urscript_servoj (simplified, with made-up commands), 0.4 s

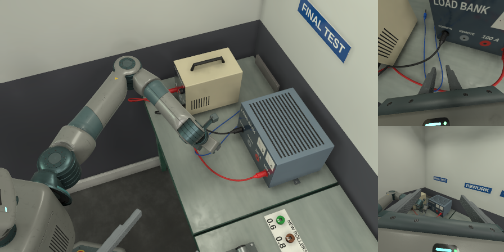R joints 87 21 -19 128 -103 79 40, 466 7 582, 40 91 -7, 91 -41 -6, 128. L joints 88 82 -93 124 -123 91 100, 504 568 62, 27 42 -87, 84 -54 0, 32. Torso joints 603. Base. Camera 559 -203 1250, -11 57 -81, 98 18 -1
right: servoj([1.5102, 0.3638, -0.3351, 2.2294, -1.7959, 1.3788, 0.6984])
right: rq_move(0)
left: servoj([1.5322, 1.4333, -1.6180, 2.1683, -2.1407, 1.5937, 1.7455])
left: rq_move(191)
set_torso([0.603])
set_base([0.000, 0.000, 0.0000])

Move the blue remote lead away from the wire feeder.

left: servoj([1.4447, 1.4184, -1.6558, 2.1231, -2.2168, 1.4969, 1.7770])
left: rq_move(197)
